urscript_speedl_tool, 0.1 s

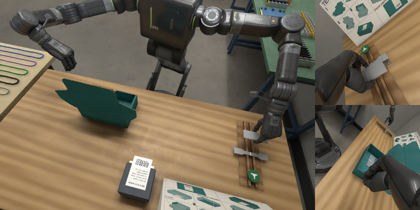R -378 564 609, 0 100 0, 97 0 -24, 0, tips 13 41 123, 22 49 125, 4 50 125, -12 51 122, -28 53 109. L 473 673 317, 0 100 0, 22 0 98, 21, tips 15 -21 124, 15 -70 125, 6 -44 63, -10 -41 57, -21 -41 52. Base. Camera 762, 4 82 57, 100 -5 0

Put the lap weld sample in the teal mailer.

speedl(in_tool([0.000, 0.000, 0.000, 0.00, 0.00, 0.00]), a=5) # right
rq_move(255) # right
set_thumb([0.000, 0.000, 0.000]) # right
set_index([0.000, 0.000, 0.000]) # right
set_middle([0.000, 0.000, 0.000]) # right
set_ring([0.000, 0.000, 0.000]) # right
set_little([0.000, 0.000, 0.000]) # right
speedl(in_tool([0.198, 0.008, -0.076, 0.01, 0.00, 0.04]), a=5) # left
rq_move(240) # left
set_thumb([0.000, 0.000, 0.000]) # left
set_index([0.000, 0.000, 0.000]) # left
set_middle([0.000, 0.000, 0.000]) # left
set_ring([-0.003, -0.012, -0.005]) # left
set_little([0.000, 0.000, 0.000]) # left
set_base([0.000, 0.000, 0.00])
